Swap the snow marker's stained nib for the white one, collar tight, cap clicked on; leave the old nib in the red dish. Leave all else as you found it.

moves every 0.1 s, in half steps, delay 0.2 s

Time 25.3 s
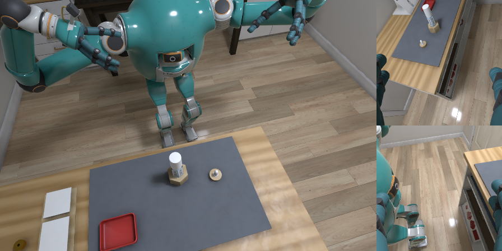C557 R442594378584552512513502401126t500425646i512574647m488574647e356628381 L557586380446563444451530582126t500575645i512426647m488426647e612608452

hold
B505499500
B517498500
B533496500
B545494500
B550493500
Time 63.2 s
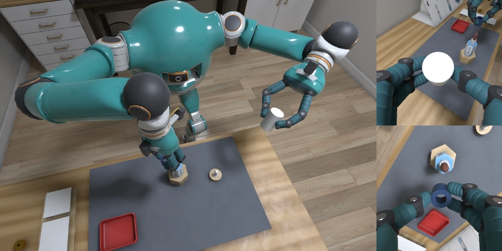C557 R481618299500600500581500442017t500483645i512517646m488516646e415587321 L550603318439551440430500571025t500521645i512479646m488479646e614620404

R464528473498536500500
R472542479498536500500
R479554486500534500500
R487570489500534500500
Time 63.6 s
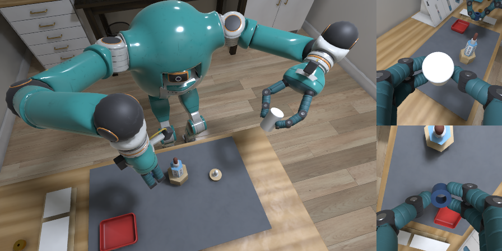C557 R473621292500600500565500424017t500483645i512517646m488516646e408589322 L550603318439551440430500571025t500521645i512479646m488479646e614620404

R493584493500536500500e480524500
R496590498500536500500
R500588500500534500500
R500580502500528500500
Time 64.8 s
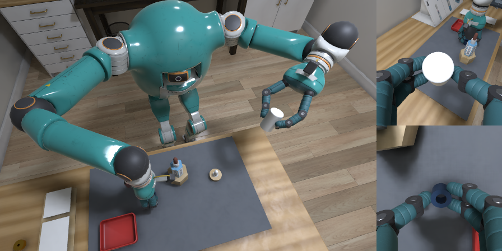C557 R468659289500600500516500401017t500483645i512517646m488516646e401602321 L550603318439551440430500571025t500521645i512479646m488479646e614620404

Rt500499500i500502500m500502500
Rt500497500i500503500m500503500
Rt500497500i500504500m500504500
Rt500495500i500505500m500505500
hold
Ri500502500m500503500
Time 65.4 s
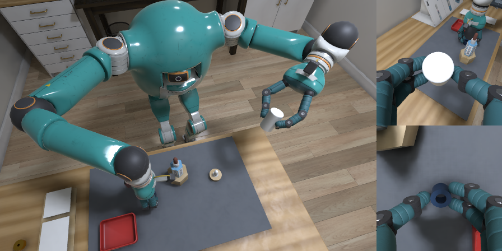C557 R469659289500600500516500401023t500480645i512520647m488519646e401602321 L550603318439551440430500571025t500521645i512479646m488479646e614620404

Rt500498500
hold
R500488500500504500500
R500468500500510500500
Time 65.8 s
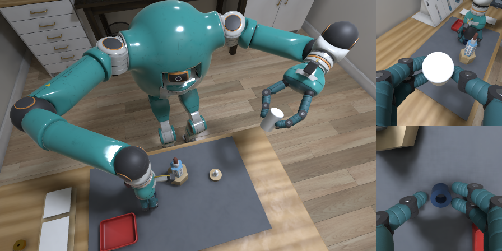C557 R469659289500600500516500401030t500476645i512524647m488523646e401602321 L550603318439551440430500571025t500521645i512479646m488479646e614620404

R502442500500516500500
R502424500500524500500e508464505
R504414502500530500500
R504414504500532500500
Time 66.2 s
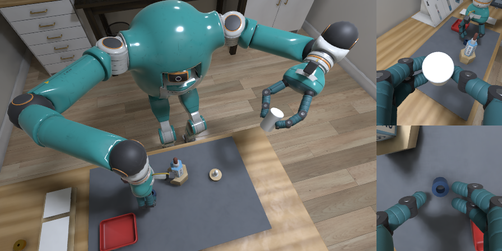C557 R469649289500600500507500400032t500475645i512524647m488524646e401600322 L550603318439551440430500571025t500521645i512479646m488479646e614620404

R507418507500534500500
R511424507500534500500
R519434512500534502500
R524444518500534502500
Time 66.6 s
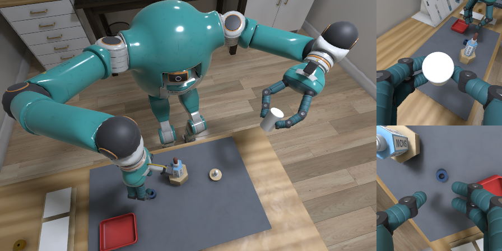C557 R470631290500600500481500402032t500475645i512524647m488524646e404592322 L550603318439551440430500571025t500521645i512479646m488479646e614620404

R536460525500534500500
R545476534500534500500e530478501
R553490539500532500500e532478501
R556498541500530500500
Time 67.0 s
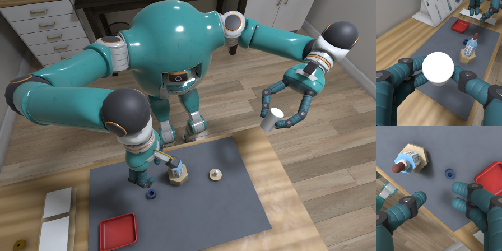C557 R475620294500600500460499409032t500475645i512524647m488524646e410586322 L550603318439551440430500571025t500521645i512479646m488479646e614620404

R549502539502526498500
R536504527500520498500
R521502516500512500500
R509502507
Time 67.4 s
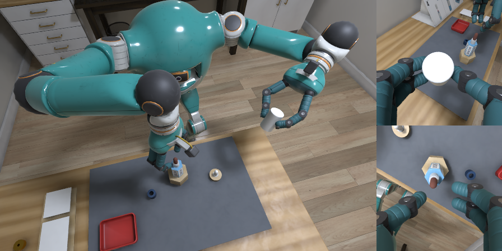C557 R487619304500600500438500421032t500475645i512524647m488524646e418583322 L550603318439551440430500571025t500521645i512479646m488479646e614620404

hold
hold
hold
R500520500t500504500i500496500m500496500
R500538500
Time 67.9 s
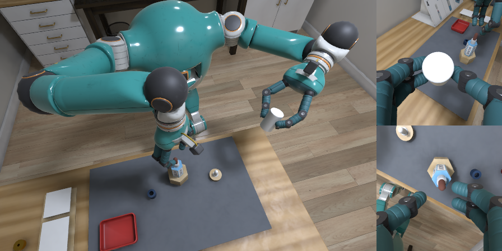C557 R489620305499600500436500424032t500475645i512524647m488524646e420582322 L550603318439551440430500571025t500521645i512479646m488479646e614620404

R498542500500500498500t500501500i500498500m500499500
R498536500t500507498i500494498m500495498
R500520500t500501500i500498500m500499500
Rt500505499i500495499m500495499
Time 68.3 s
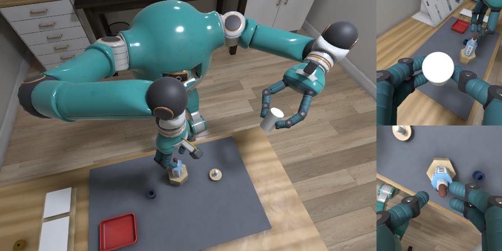C557 R489626305500600500436500423025t500478645i512521647m488521646e418585321 L550603318439551440430500571025t500521645i512479646m488479646e614620404

R500500500t500497501i500502501m500502501
Rt500498501m500502501
Rt500501501i500497501m500498501
Rt500503501
Rt500504500i500495500m500495500
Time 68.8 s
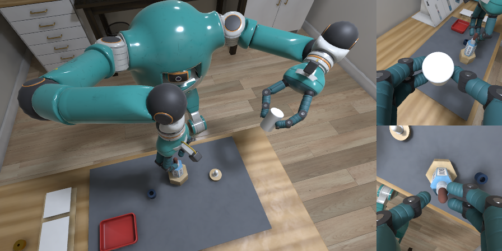C557 R489629305500600500436500424022t500480645i512518646m488519646e418586321 L550603318439551440430500571025t500521645i512479646m488479646e614620404

Rt500505500i500494500m500495500
Rt500505500i500494500m500495500
Rt500504500i500494500m500495500
Rt500505500i500494500m500495500
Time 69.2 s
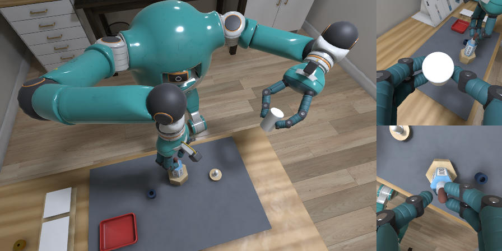C557 R489629305500600500436500423013t500484645i512513647m488515647e418586321 L550603318439551440430500571025t500521645i512479646m488479646e614620404

Rt500505500i500494500m500495500 Lt500478491m500520492
Rt500502500m500495500
Rt500501499i500498498m500498499
R500498500
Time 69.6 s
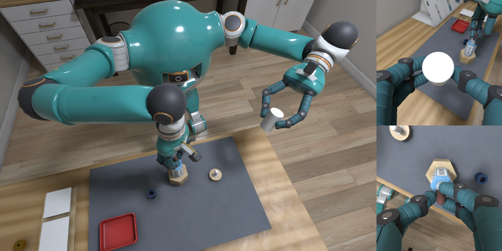C557 R489629305500600500436500424003t500489646i512507647m488510647e417586321 L550603318439551440430500571025t500521645i512479646m488479646e614620404

R500482500t500502499
R498464498498502500500
R481470484492508495500
R465486467485514491500
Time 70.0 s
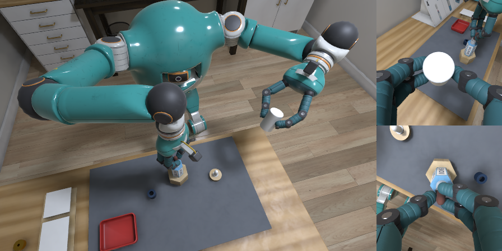C557 R489628305500600500436500424002t500488645i512506646m488509647e418586321 L550603318439551440430500571025t500522645i512480646m488480646e614620404

R452500455479518488500
R446508451475522486500
R445512449475524486500e425506525
R447512449475522486500
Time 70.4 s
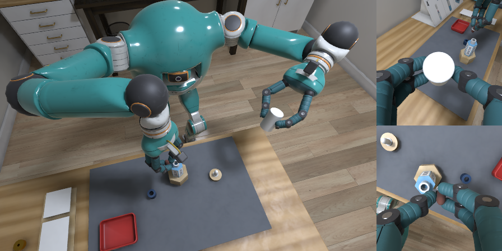C557 R483623298506599489428497430002t500489645i512507646m488509647e409585323 L550603318439551440430500571025t500522645i512480646m488480646e614620404

R446512451473522485500
R444514451473524483500
R447516449475522484500
R447522449475522486500
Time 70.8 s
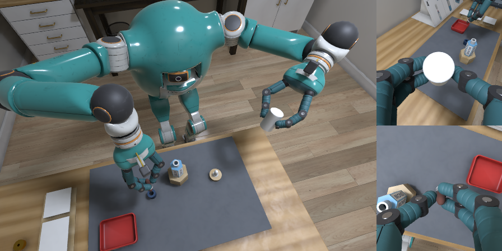C557 R471626286513594468417493445002t500489645i512507646m488509647e394587329 L550603318439551440430500571025t500522645i512480646m488480646e614620404

R447532449475524486500
R446542451475522486500
R450558455477520486500
R458570460479518488500
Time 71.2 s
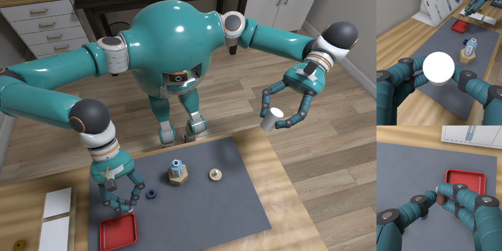C557 R461630276517586451409495460002t500489645i512507646m488509647e382592335 L550603318439551440430500571025t500522645i512480646m488480646e614620404

R471562471485514491500
R480544482490508495500
R489522491494504497500
hold
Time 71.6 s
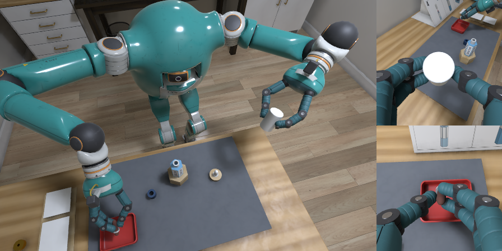C557 R451643266516575435403499475002t500489645i512507646m488509647e375596339 L550603318439551440430500571025t500522645i512480646m488480646e614620404

hold
hold
R500518500
R500538500
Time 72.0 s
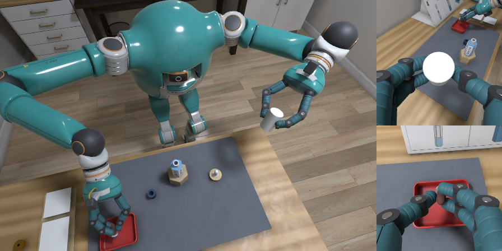C557 R449647264516572432403500478002t500489645i512507646m488509647e374597340 L550603318439551440430500571025t500522645i512480646m488480646e614620404

R500540500
R502532500e502502496
R502518500
hold
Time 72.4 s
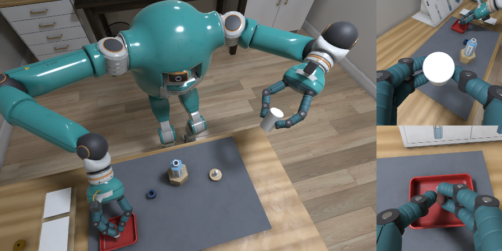C557 R449653264515572432403500478002t500489645i512507646m488509647e375599339 L550603318439551440430500571025t500522645i512480646m488480646e614620404

hold
hold
Rt500501499i500499500m500500499
Rt500496500i500506501m500505500
Rt500490500i500513500m500510500
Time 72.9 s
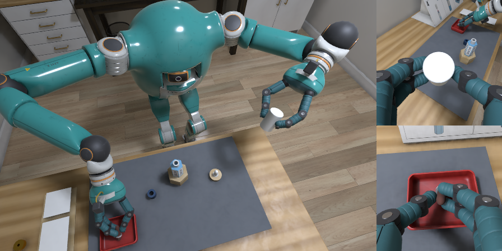C557 R449655264516572432403500478002t500489645i512507646m488509647e375599339 L550603318439551440430500571025t500522645i512480646m488480646e614620404

Rt500489500i500514500m500511500
hold
hold
hold
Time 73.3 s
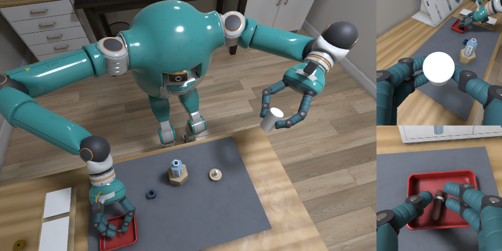C557 R449655264515572432403500478019t500481645i512516646m488517646e375599339 L550603318439551440430500571025t500522645i512480646m488480646e614620404

hold
R498488500502498502500
R498464498504492504500
R506444501507484509500
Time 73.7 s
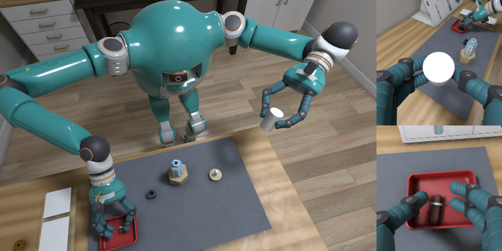C557 R449655264515572432403500478027t500477645i512521646m488521646e375599339 L550603318439551440430500571025t500522645i512480646m488480646e614620404

R515434509511478513500
R528438519513474513500
R538450528515472513500
R543458532515470515500
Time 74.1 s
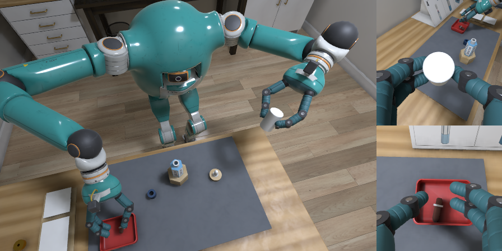C557 R450644265518577438406495467027t500477645i512521646m488521646e375596339 L550603318439551440430500571025t500522645i512480646m488480646e614620404

R547462535515470515500
R549464535515472515500e541482474
R551466535515472515500e545478474
R553468535515472515500
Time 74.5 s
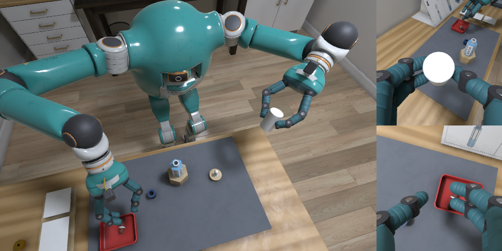C557 R459635272521585452417490446027t500477645i512521646m488521646e381593335 L550603318439551440430500571025t500522645i512480646m488480646e614620404

R557472536515472515500
R563474538515472515500
R567478538515472515500
R573482537515472515500
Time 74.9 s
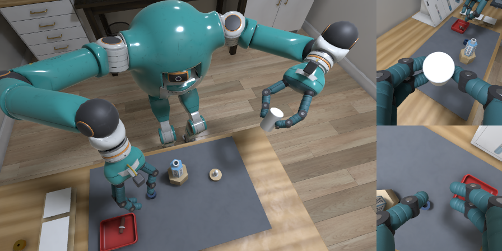C557 R471628281520592466432488428027t500477645i512521646m488521646e392589329 L550603318439551440430500571025t500522645i512480646m488480646e614620404

R579486540513472513500e585482476
R585490540513472513500e590478482
R589494541515474515500e600484485
R591500541513474515500
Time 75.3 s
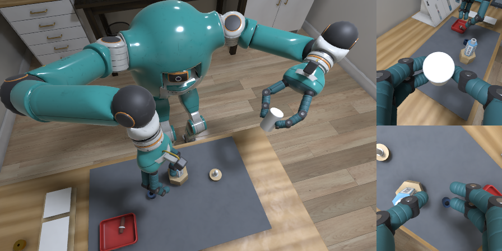C557 R487623290515597480451490413027t500477645i512521646m488521646e409585323 L550603318439551440430500571025t500522645i512480646m488480646e614620404

R593506541513474513500
R587516540513474513500
R579536538511476511500
R560558526507484509500
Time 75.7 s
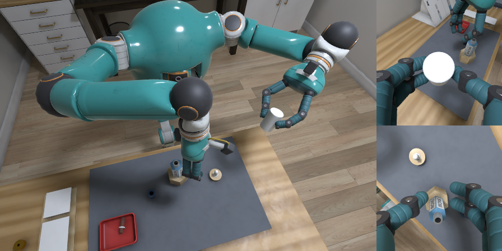C557 R504623298507599491468494405027t500477645i512521646m488521646e432583321 L550603318439551440430500571025t500522645i512480646m488480646e614620404

R531578511504492504500
R508578503
R500560502
R500534502
